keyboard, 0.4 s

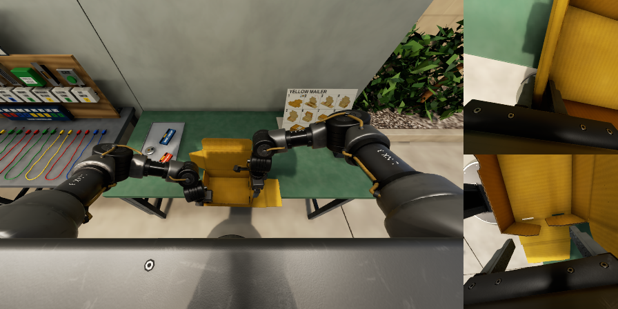R 104 694 295, 0 100 0, -6 0 100, 100. L -142 783 255, 0 98 18, 100 0 -1, 22. Base. Head 0 56. Camera 811, 0 83 56, 100 0 0

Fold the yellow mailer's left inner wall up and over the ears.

R> d1 f18 w1 L> x1
